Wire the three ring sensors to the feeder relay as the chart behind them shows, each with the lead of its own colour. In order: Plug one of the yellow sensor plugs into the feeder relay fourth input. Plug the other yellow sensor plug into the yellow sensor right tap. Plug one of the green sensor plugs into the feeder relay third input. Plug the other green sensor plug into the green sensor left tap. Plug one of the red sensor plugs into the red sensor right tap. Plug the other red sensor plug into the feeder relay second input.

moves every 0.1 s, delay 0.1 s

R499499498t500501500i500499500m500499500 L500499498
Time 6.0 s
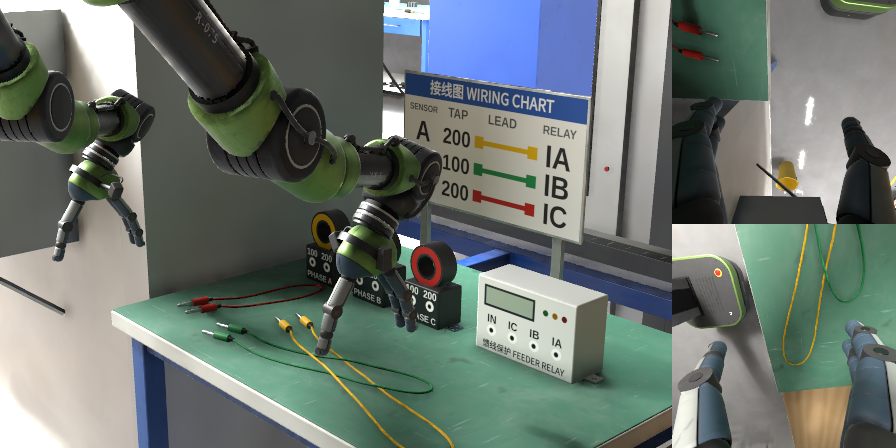C517 R514635580500600500580500560126t500425646i512574647m488574647e484553520 L399635681500600500420500440126t500575645i512426647m488426647e395561608

R502501499503497498500t500509500i500491500m500491500 L504499498503500499500
R507504501506491496500t500512500i500488500m500488500 L511500497507500498500
R512507501510483493500t500511500i500489500m500489500 L519502494512500497500
R517508499513474490500t500510499i500490499m500490499 L526502490517500495500
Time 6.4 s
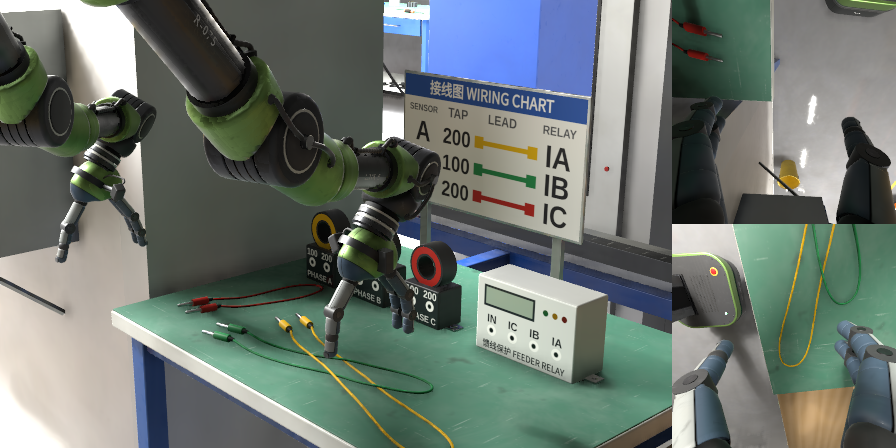C517 R515636581502600504576496564111t500435646i512563647m488563647e484554519 L401636681501600504420503440126t500575645i512426647m488426647e395562606

R517508491512468489500t500511500i500489500m500489500 L530501482521501494500
R515506482509464488500t500511500i500489500m500489500 L532498473523501492500
R510504472503463489500t500512500i500488500m500488500 L531495460521501491500
R505503464499462490500t500511500i500489500m500489500 L528493448518502491500
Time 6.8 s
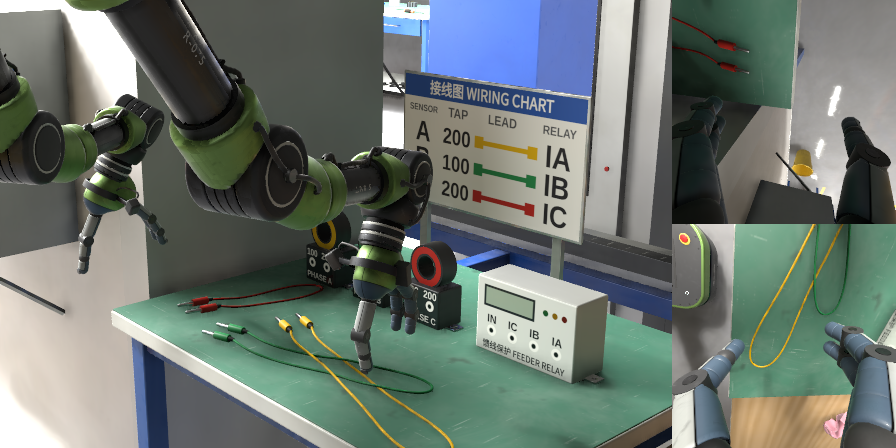C517 R521639578510598519547479586086t500448646i512551647m488551647e479561512 L411636675508596527421523443126t500575645i512426647m488426647e394571590

R501502457495461492500t500511500i500489500m500489500 L524494438513502492500
R498501451492461494500t500512500i500488500m500488500 L519495433509502493500
R497501447490461496500t500512500i500488500m500488500 L514497431504502494500
R496500446489462497500t500512500i500488500m500488500 L511499430501502494500
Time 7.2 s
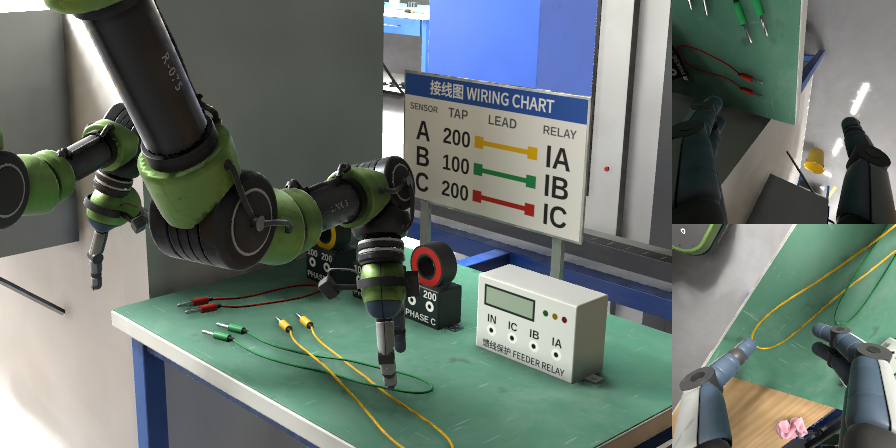C517 R522640564510598518503481598058t500462646i512537647m488537647e472570500 L419634656517590541422538449126t500575645i512426647m488426647e389579565

R495501445489462498500t500512500i500488500m500488500 L508500430498501495500
R495500444490462499500t500503500i500499500m500499500 L506501430497501495500
R495501444490461500500t500509497i500493498m500493498 L505501430495501495500
R496501446491461500500t500505500i500495500m500495500 L503501430495502496500
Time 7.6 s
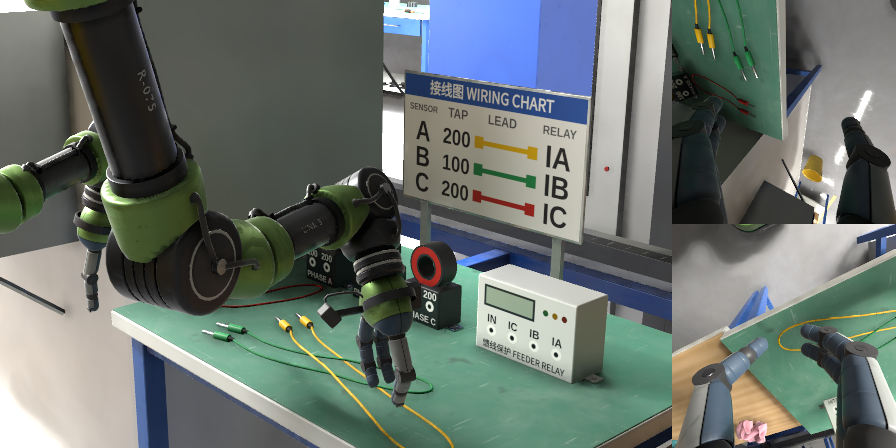C517 R520640546505599510459493591037t500473646i512527647m488527647e464577486 L422634632523589539424542450126t500575645i512426647m488426647e380580547

R496502448492461500500i500495500m500495500 L503502430494501496500
R497502450494461500500t500499501i500500501m500499501 L502502430493501496500
R498503451496460501500t500510497i500492498m500492498 L502502431493501496500
R500503454497460501500t500502500i500499500m500499500 L501502432492501496500
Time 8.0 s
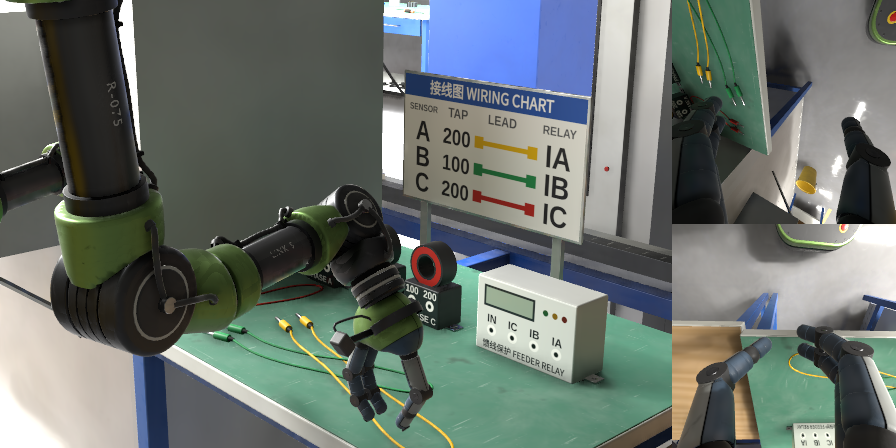C517 R519641528501600503423499564028t500478646i512522647m488522647e454580471 L423635609527590533425542448126t500575645i512426647m488426647e368578533

R501503458498463500500t500507498i500494499m500495499 L501502437493501497500
R501503464499467499500t500496501i500502501m500502501 L500502445494500497500
R501502472500474499500t500496501 L500501458495500497500
R501501481500481499500 L500501472
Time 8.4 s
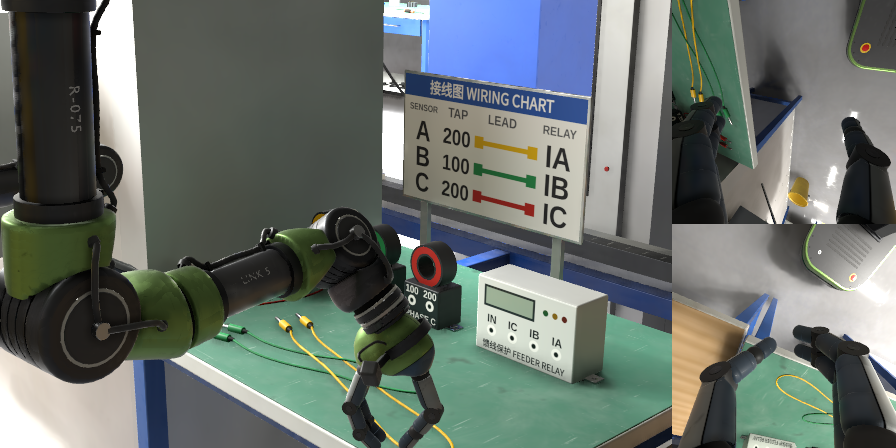C517 R519642515499600501404499527020t500482644i512519646m488519646e444580458 L424636588530591527426540445126t500575645i512426647m488426647e355573528

R501501489500489499500 L500500485
R500501495 L500500493
L500500498499501500500
hold
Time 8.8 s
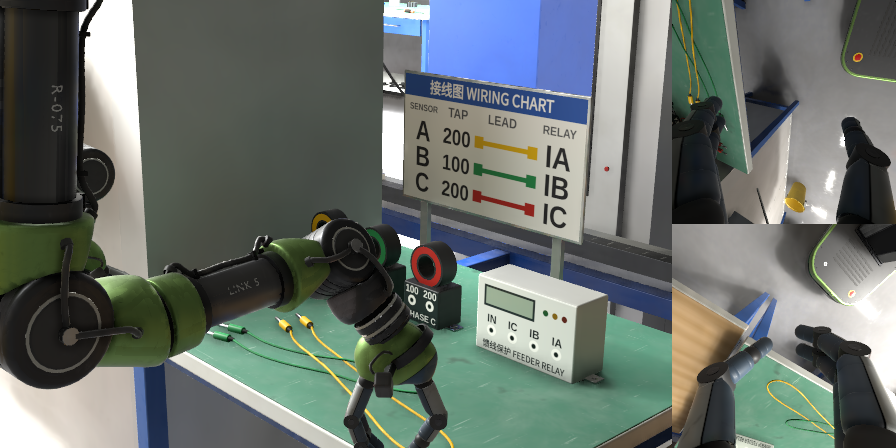C517 R520642511500600501401500514025t500479645i512520647m488520647e439580454 L424636582531592525427540445126t500575645i512426647m488426647e350571527

R499499499500500500500
R499499499 L500500499
hold
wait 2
R500500500
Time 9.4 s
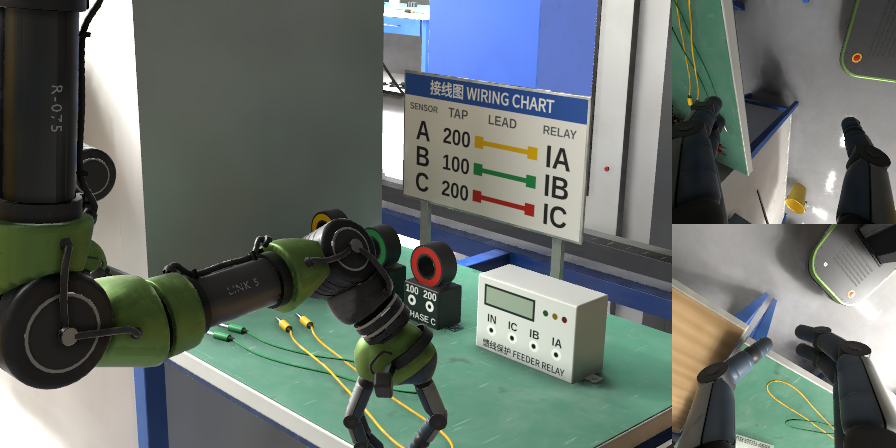C517 R520642511500600501401500514025t500479645i512520647m488520647e439580454 L424636582531592524427540445126t500575645i512426647m488426647e350572528

B502502503
B508506509
B517512519
B526518529
B534525538
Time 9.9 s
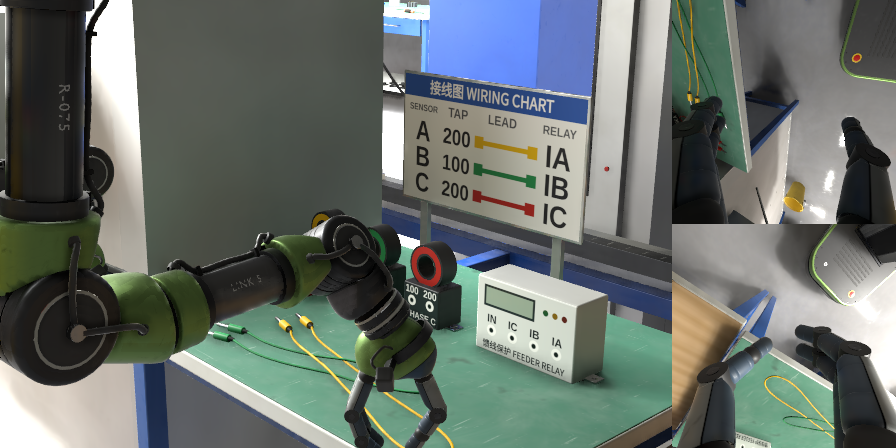C517 R520642516500600502401500511025t500479645i512520647m488520647e441580459 L422635585531592525428540443126t500575645i512426647m488426647e350572530

L501502506 B540531545
B546536552
B550539558
B554542562
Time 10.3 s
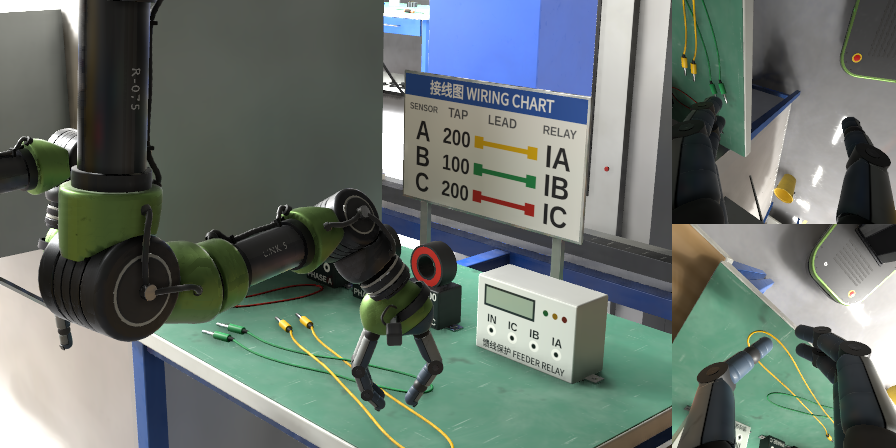C517 R522643551500600501400500499025t500479645i512520647m488520647e450580483 L416636608527592529436540435126t500575645i512426647m488426647e352572542

B555544565
B556545566
B555544565
B554542563
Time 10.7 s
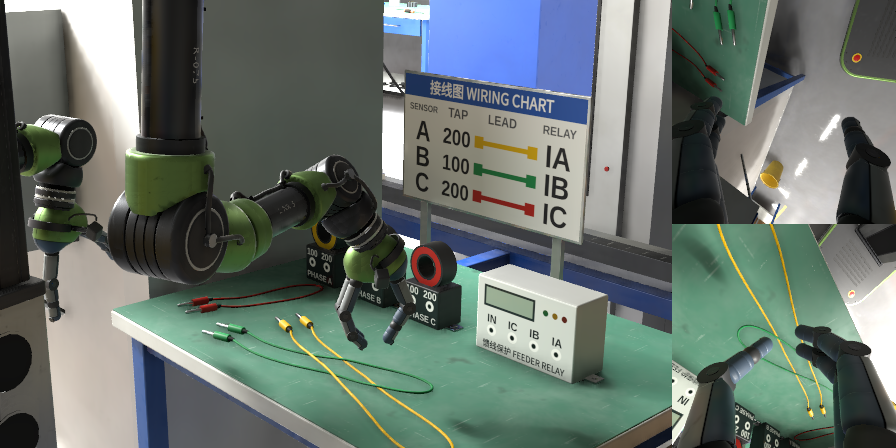C517 R516643600500600501402500480025t500479645i512520647m488520647e458580521 L402636637522592533449540424126t500575645i512426647m488426647e350572561

B551540559
B547536554
B541532548
B535526540
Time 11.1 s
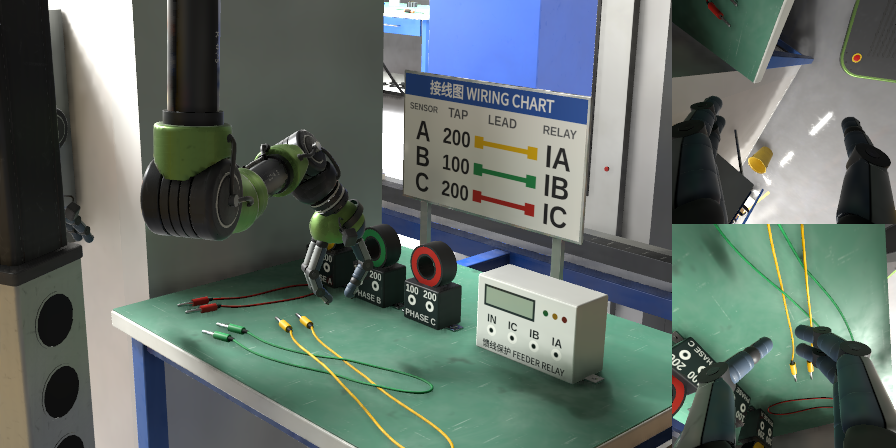C517 R502643645500600501407500464025t500479645i512520647m488520647e459580556 L384636662516592536462539416126t500575645i512426647m488426647e346571577

B528520531
B519514522
B510508513
hold
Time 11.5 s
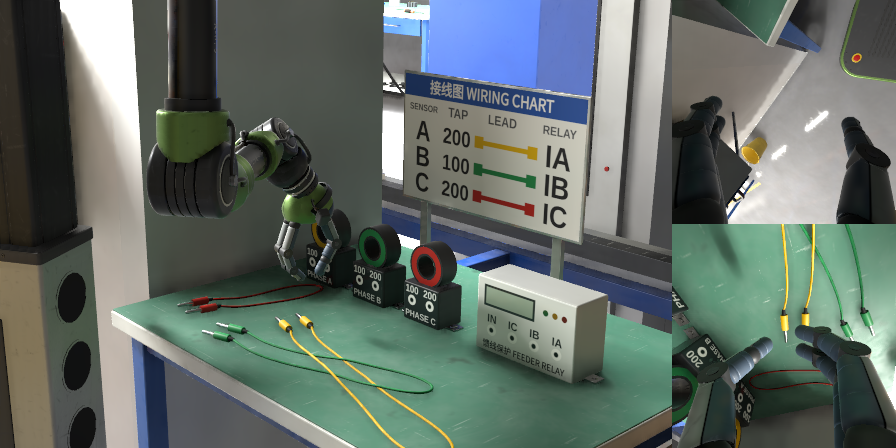C517 R491642669500600500411500455025t500479645i512520647m488520647e457580576 L371636674513592537471539413126t500575645i512426647m488426647e342571586

hold
hold
hold
hold
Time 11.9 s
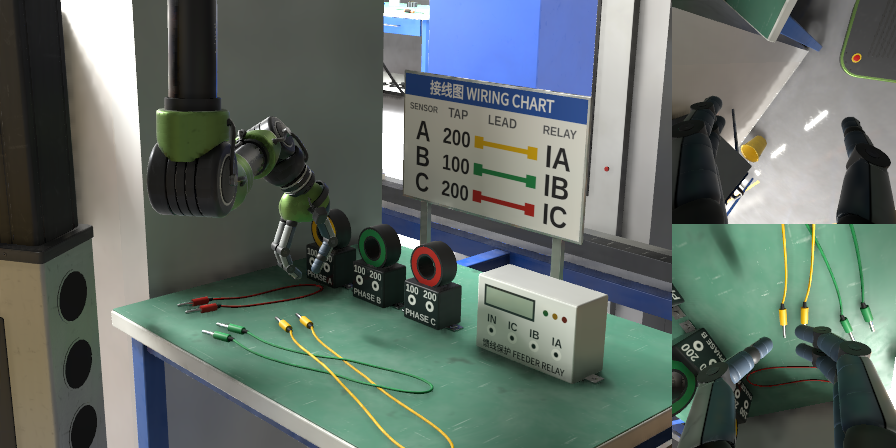C517 R490642669499600501411500455025t500479645i512520647m488520647e457580577 L371636673512592538471540413126t500575645i512426647m488426647e342571587

hold
hold
hold
hold
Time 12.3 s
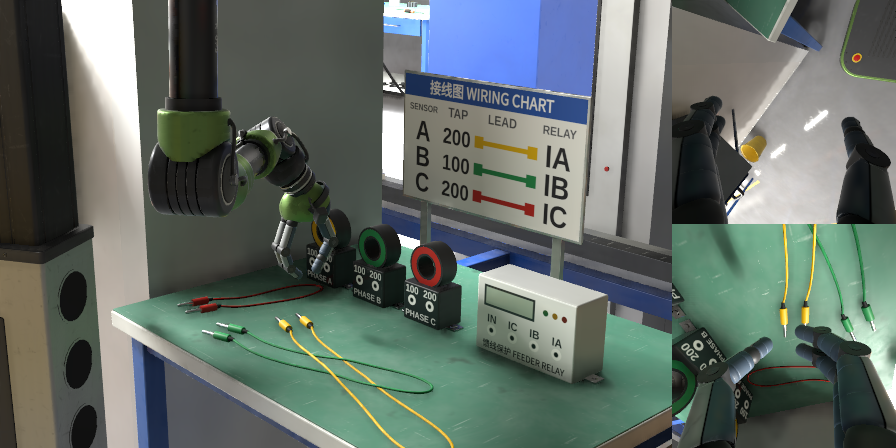C517 R490643670499600501411500455025t500479645i512520647m488520647e457580578 L371636674512592538471540413126t500575645i512426647m488426647e342572587

hold
R501509498
R501520497500501500500
R502534496500502500500
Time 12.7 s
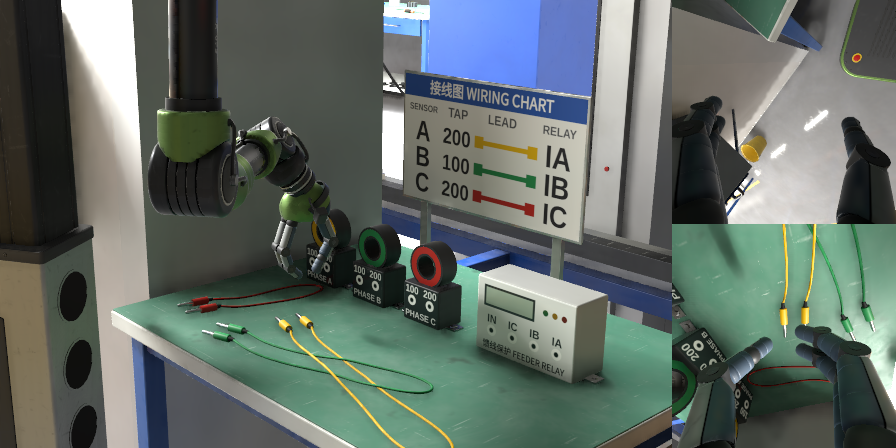C517 R491643670499600501411500455025t500479645i512520647m488520647e457580578 L371636674512592538471540413126t500575645i512426647m488426647e342572587

R502542495
R502542495501502500500
R501537496
R501529498
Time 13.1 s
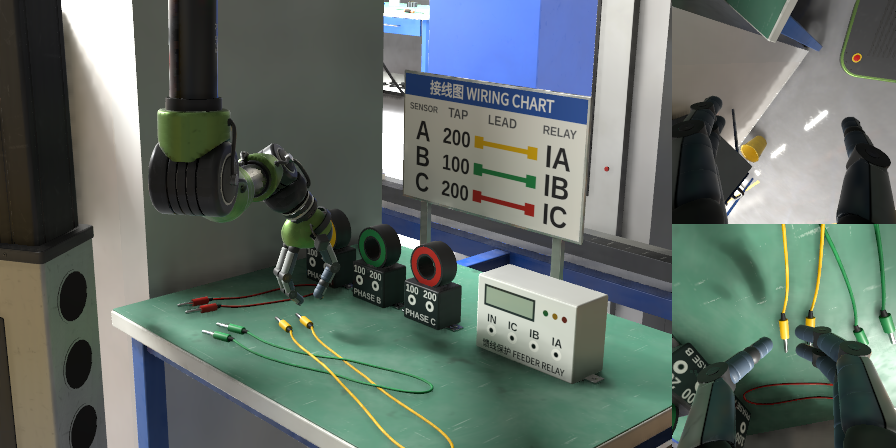C517 R491656669499600501410500456025t500479645i512520647m488520647e457580579 L371636674512592538471540413126t500575645i512426647m488426647e342572587

R500522499
R500516499
R500512499
R500507499
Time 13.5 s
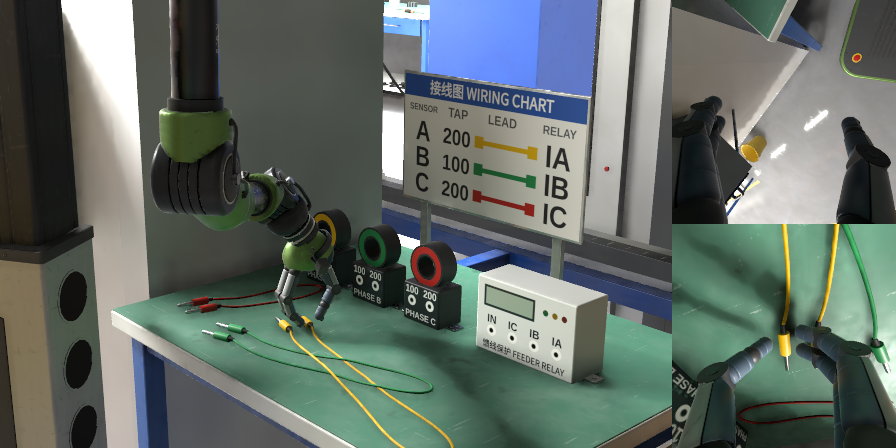C517 R491664668499600502410500457025t500479645i512520647m488520647e457580581 L371636674512592538471540413126t500575645i512426647m488426647e342572587

hold
hold
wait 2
R500501500t500504500i500496500m500496500
Rt500505500i500495500m500495500
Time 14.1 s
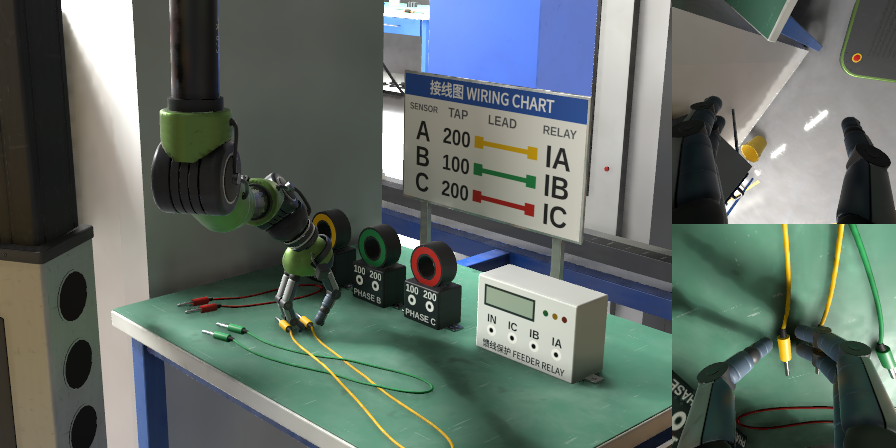C517 R491666668499600502410500457025t500479645i512520647m488520647e457580581 L371636674512592538471540413126t500575645i512426647m488426647e342572587

Rt500505500m500495500
Rt500505500i500495500m500495500
Rt500505500i500495500m500495500
Rt500505500i500495500m500495500
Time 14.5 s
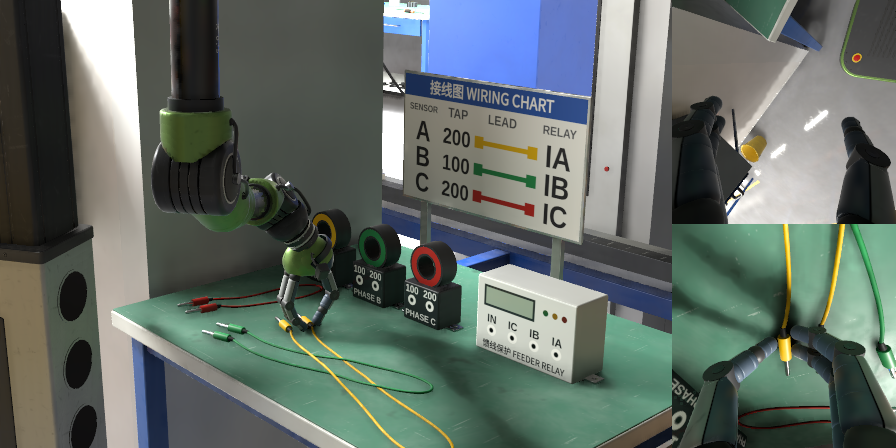C517 R492666668499600502410500457013t500485645i512515647m488514647e457580581 L371636674512592538471540413126t500575645i512426647m488426647e342572587

Rt500502500i500495500m500497500
Rt500499500i500495500m500500499
Rt500506498i500496499m500494498
Rt500517492i500490495m500487494
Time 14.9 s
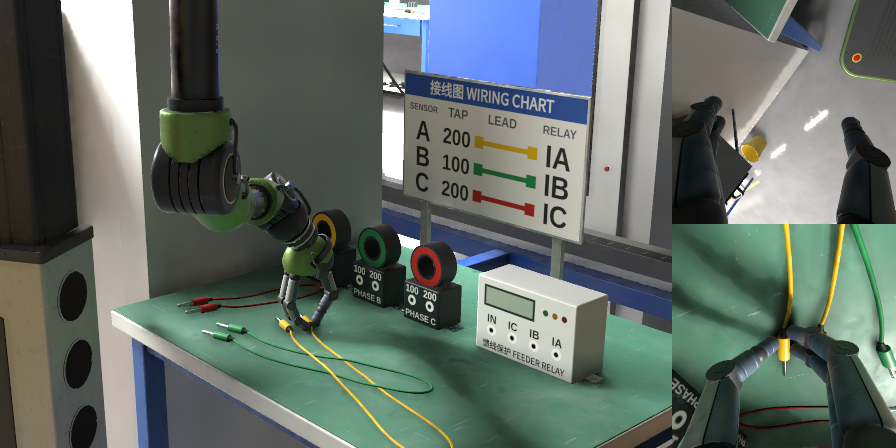C517 R491666668499600502410500457010t500485646i512511647m488513647e457580581 L371636674512592538471540413126t500575645i512426647m488426647e342572587

Rt500526486i500483491m500480491
Rt500526485i500480490m500478490
R500501499
Rt500524487
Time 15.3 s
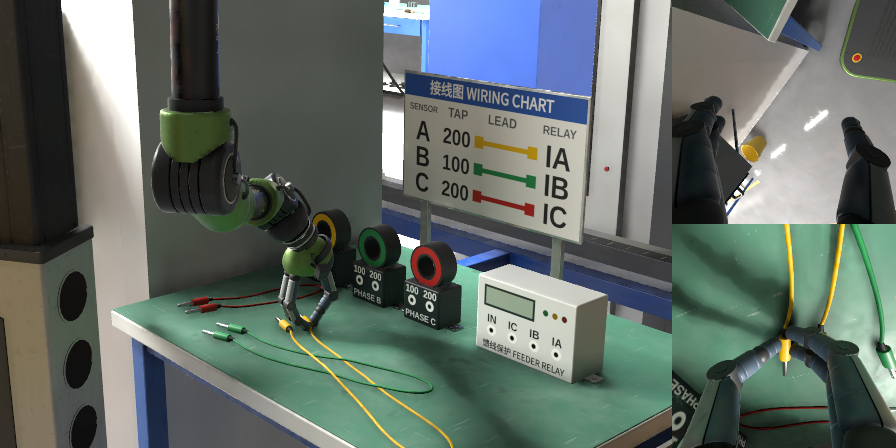C517 R491666668499600502410500457005t500489644i512510646m488512647e457580581 L371636674512592538471540413126t500575645i512426647m488426647e342572587

hold
hold
R500491499
R502480497500501500500
R507469494500504500500
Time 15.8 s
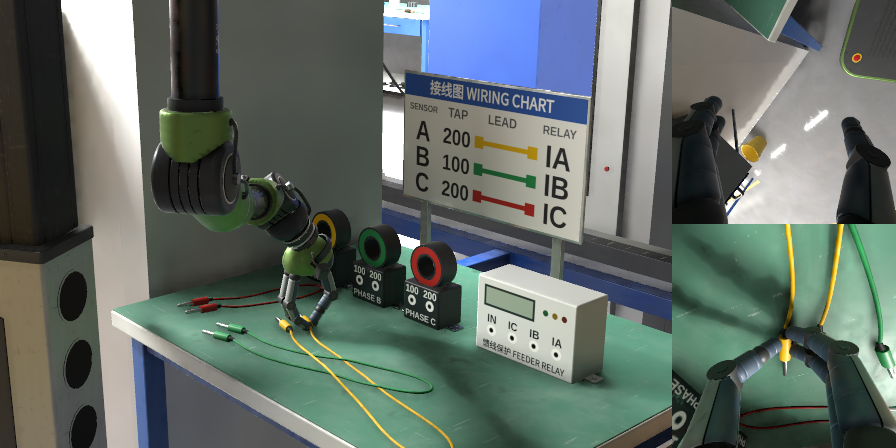C517 R491665668499600502410500457005t500489644i512510646m488512647e457580581 L371636674512592538471540413126t500575645i512426647m488426647e342572587

R513464487500507500500
R524465477500513500500
R535469468499517500500
R544479460499521500500
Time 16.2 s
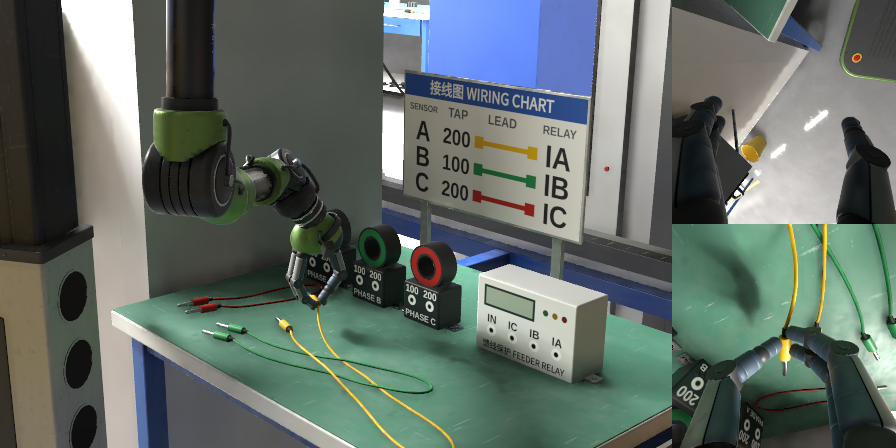C517 R497654664499600502406500466005t500490644i512510646m488512647e455579577 L371636674512592538471540413126t500575645i512426647m488426647e342572587

R549487457499522500500
R550495455500522499500
R551497455500522499500
R551499454499522499500
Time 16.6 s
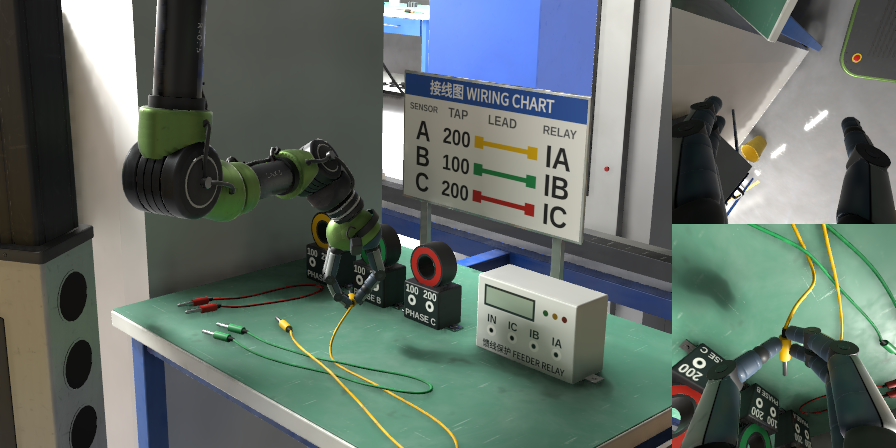C517 R513649649499600502400499490005t500490644i512510646m488512647e450579575 L371636674512592538471540413126t500575645i512426647m488426647e342572587

R551499454499522499500
R551499454499522499500
R551499454499522499500
R551499454499522499500
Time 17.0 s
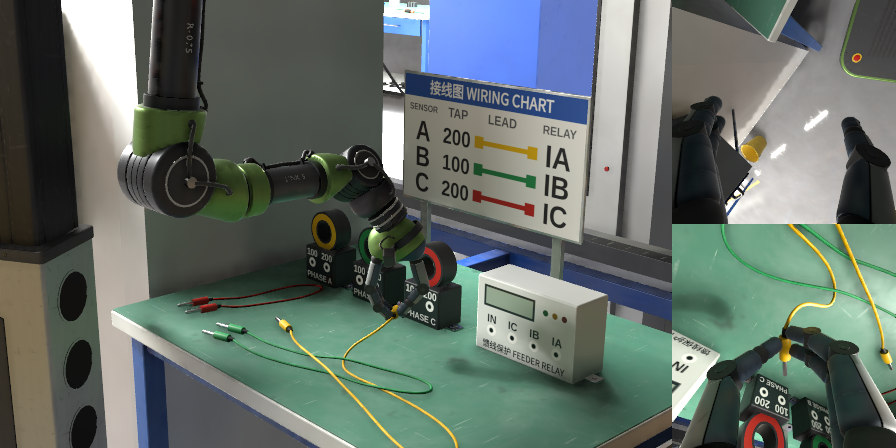C517 R530649634500600502401499516005t500490644i512510646m488512647e447579580 L371636674512592538471540413126t500575645i512426647m488426647e342572587

R552499454499522499500
R551500454499521499500
R551499454499521499500
R550499455499521500500
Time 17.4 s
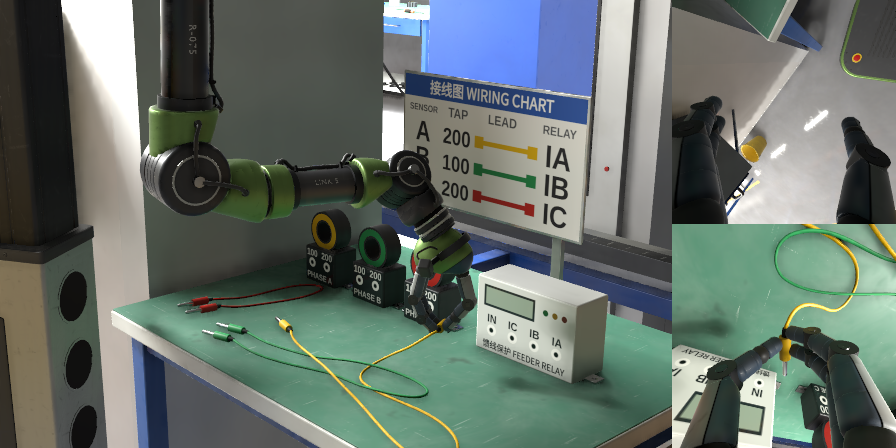C517 R547649619500600502408499540005t500490644i512510646m488512647e452580587 L371636674512592538471540413126t500575645i512426647m488426647e342572587

R549499457499521500500
R544500463499518500500
R538502470499516499500
R533506479499513499500
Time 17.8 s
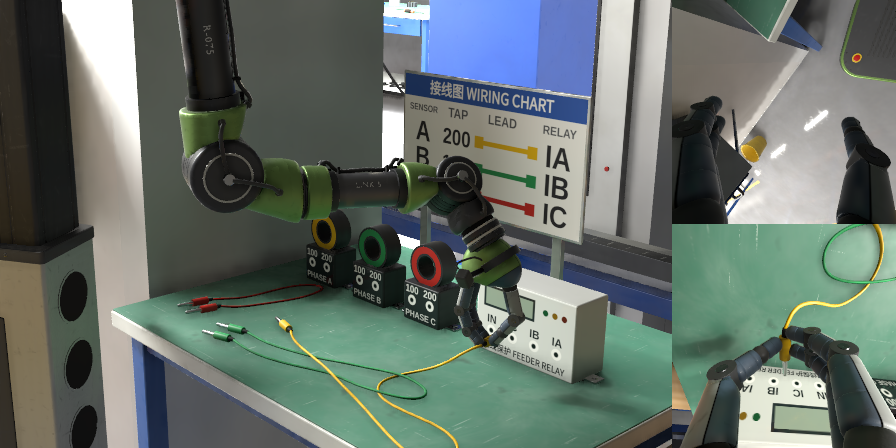C517 R562649605500600502420499560005t500490644i512510646m488512647e464581592 L371636674512592538471540413126t500575645i512426647m488426647e342572587

R530511487499511499500
R525517497
R520521505500504500500
R514519508500502500500
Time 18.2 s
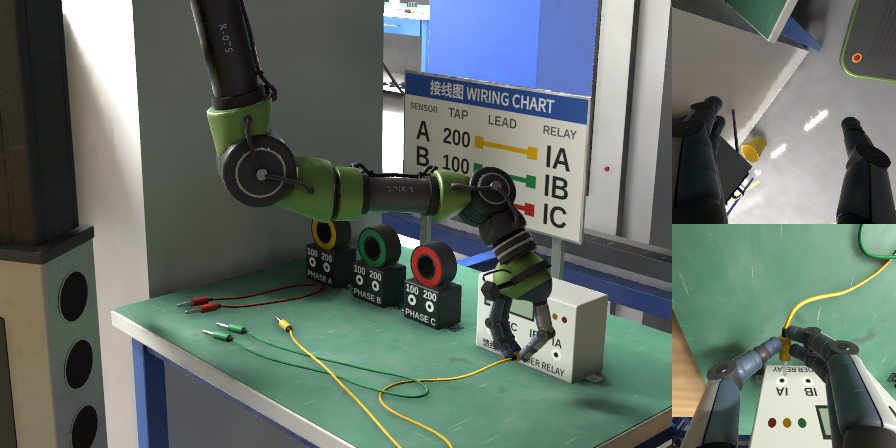C517 R572653601501600501427500568005t500490644i512510646m488512647e475579594 L371636674512592538471540413126t500575645i512426647m488426647e342572587

R510513508
R505507504
hold
hold
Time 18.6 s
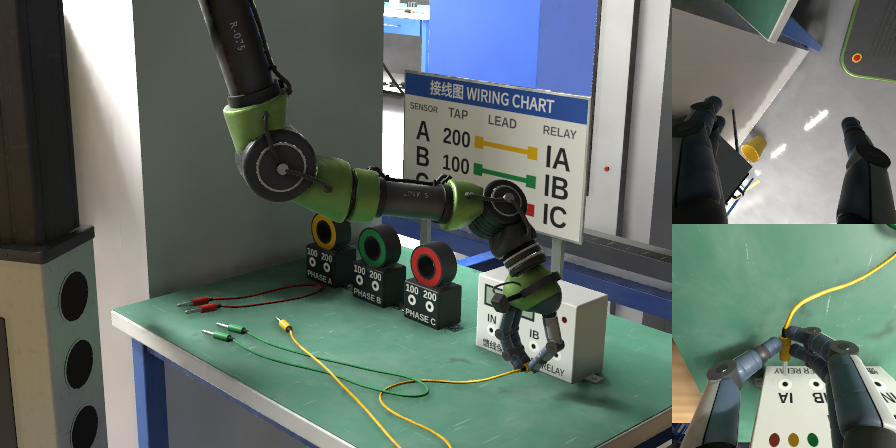C517 R576658604500600501428500570005t500490644i512510646m488512647e482578596 L371636674512592538471540413126t500575645i512426647m488426647e342572587

hold
hold
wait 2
R498498500
hold
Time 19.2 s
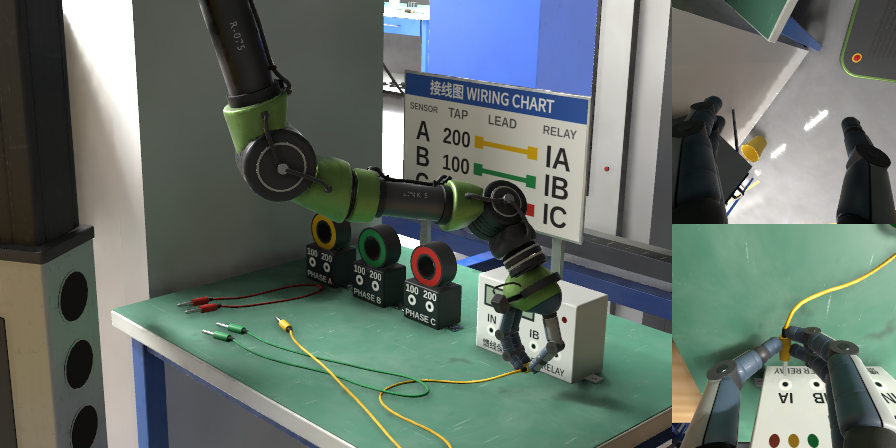C517 R576658604501600501428500570005t500490644i512510646m488512647e482578596 L371636674512592538471540413126t500575645i512426647m488426647e342572587

hold
hold
R501499501501501499500
R503499503501501498500
R508499507
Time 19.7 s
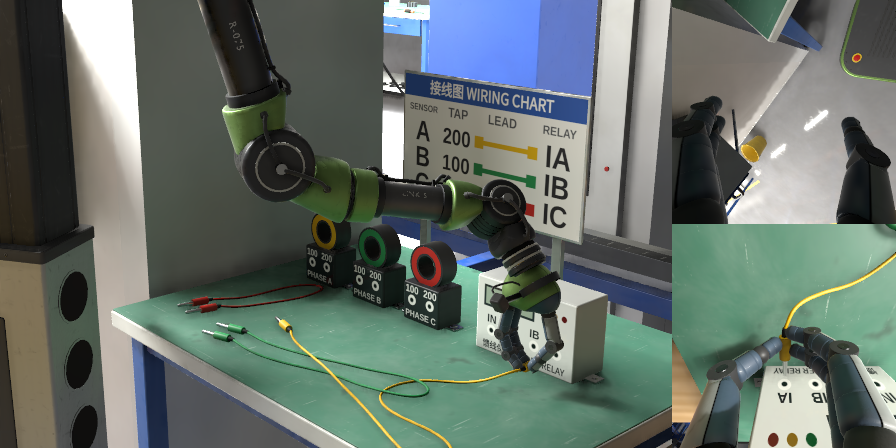C517 R576658604501600501428500570005t500490644i512510646m488512647e482578596 L371636674512592538471540413126t500575645i512426647m488426647e342572587

R511499510
R513499512
R512500512
R512499512
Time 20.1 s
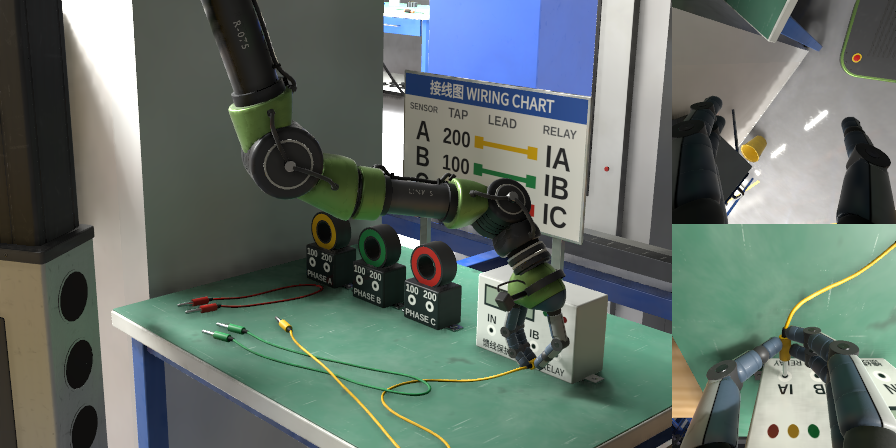C517 R579658607502600502429500570005t500490644i512510646m488512647e485577597 L371636674512592538471540413126t500575645i512426647m488426647e342572587

R512499511
R513498511501500499500
R513499511
R514498512
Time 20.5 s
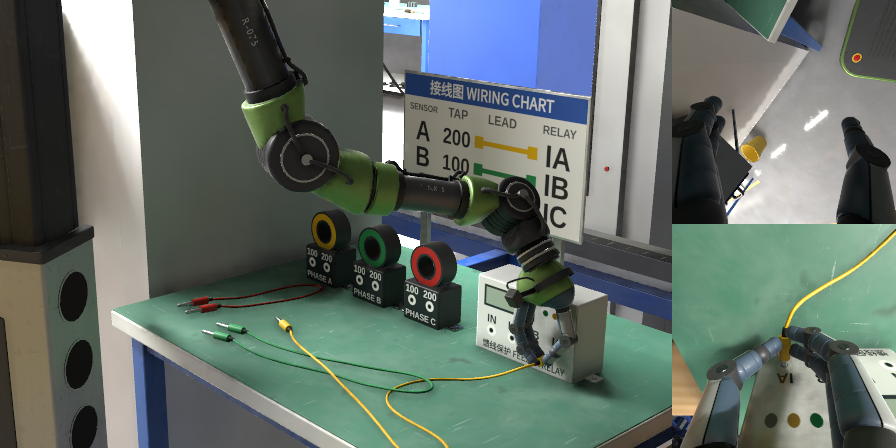C517 R583658610502600501429500570005t500490644i512511646m488512647e490575599 L371636674512592538471540413126t500575645i512426647m488426647e342572587

R515498512
R512499510
R507499506
R504498504
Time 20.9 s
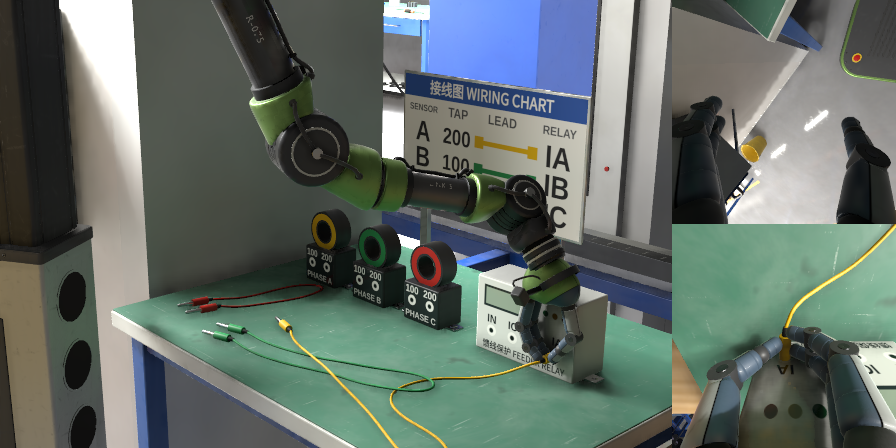C517 R585658611501600501429500570005t500490644i512511646m488512647e494574601 L371636674512592538471540413126t500575645i512426647m488426647e342572587

R501498501
R498499499
R497499498
R497499498
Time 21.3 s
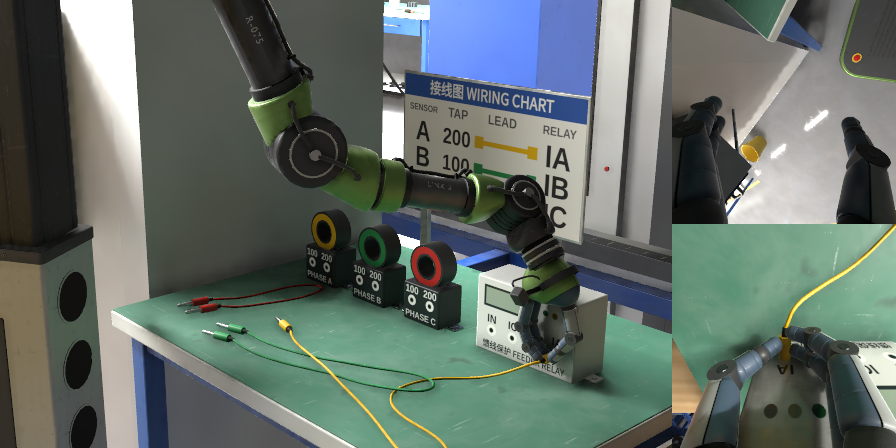C517 R585658611502600502429500570005t500490644i512511646m488512647e492574600 L371636674512592538471540413126t500575645i512426647m488426647e342572587

hold
hold
hold
hold
Rt500521489i500483491m500480490
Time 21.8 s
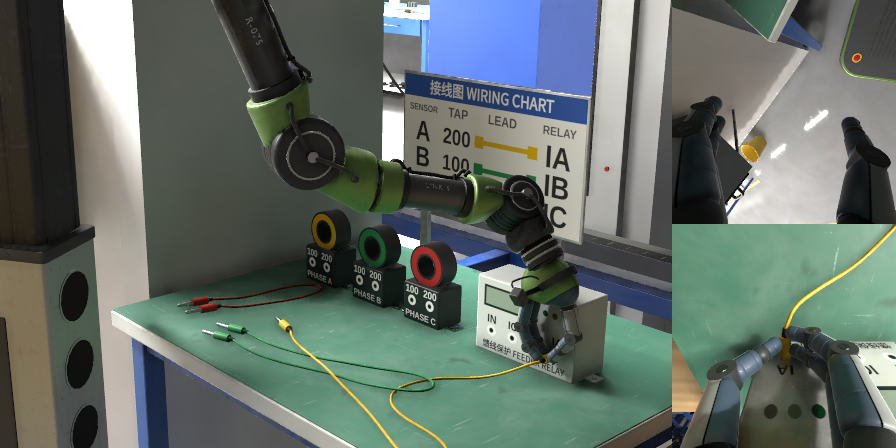C517 R585658611503600502429500570005t500490644i512511646m488512647e491575600 L371636674512592538471540413126t500575645i512426647m488426647e342572587

Rt500510495i500492496m500490495
Rt500497501i500503500m500501499
Rt500492502i500507501m500505500
Rt500491502i500507501m500505500
Rt500492502m500505500
